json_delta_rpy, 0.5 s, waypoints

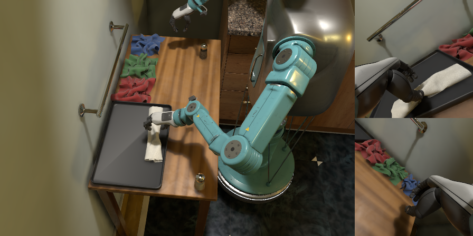R 487 -270 143, 0 0 -100, 100 8 0, 24, tips 15 27 124, 21 66 125, 4 66 125. L 493 258 70, 30 -12 -95, -94 -20 -28, 36, tips 15 -21 124, 21 -72 125, 4 -72 125. Base. Camera 283 951 1107, 10 -58 -81, -98 -18 0

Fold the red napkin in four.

{"right": {"position": {"x": 0.0, "y": 0.0, "z": -0.2}, "thumb": {"thumb_x": 0.0, "thumb_y": 0.1, "thumb_z": 0.0}, "index": {"index_x": 0.0, "index_y": -0.2, "index_z": 0.0}, "middle": {"middle_x": 0.0, "middle_y": -0.1, "middle_z": -0.4}}, "left": {"position": {"x": 13.4, "y": -54.1, "z": 52.2}, "rotation": {"roll": 0.5, "pitch": 8.4, "yaw": -6.5}, "thumb": {"thumb_x": 0.2, "thumb_y": -0.7, "thumb_z": 0.1}, "index": {"index_x": -0.1, "index_y": 0.4, "index_z": 0.0}, "middle": {"middle_x": 0.0, "middle_y": 0.4, "middle_z": 0.1}}}
